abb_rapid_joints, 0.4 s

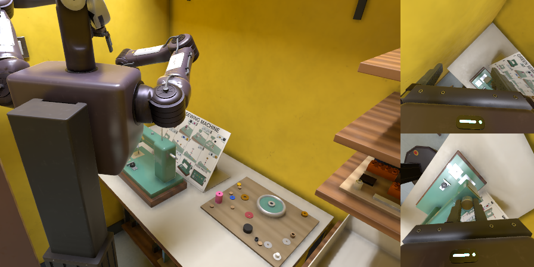R joints 110 3 -113 83 -71 23 70, 493 27 267, 0 0 -100, 99 16 0, 26. L joints 147 27 -129 80 -74 34 137, 602 216 553, 39 -1 -92, -1 -100 1, 110. Torso joints 807. Base. Camera -601 -372 822, 87 7 -48, 11 -99 6
T_ROB_R: MoveAbsJ [110.5,3.1,-113.2,82.6,-70.6,22.9,70.1], vmax, fine, tool0;
T_ROB_R: g_MoveTo 26.0;
T_ROB_L: MoveAbsJ [147.3,27.2,-128.6,79.8,-74.2,33.5,136.8], vmax, fine, tool0;
T_ROB_L: g_MoveTo 110.0;
Set_torso [807.4];
Set_base [0.0,0.0,0.0];

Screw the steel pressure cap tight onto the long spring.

T_ROB_R: MoveAbsJ [110.0,3.1,-112.6,82.4,-71.3,22.4,120.6], vmax, fine, tool0;
T_ROB_R: g_MoveTo 0.0;
T_ROB_L: MoveAbsJ [147.3,27.2,-128.6,79.9,-74.2,33.5,136.9], vmax, fine, tool0;
Set_base [-0.1,-0.1,0.0];
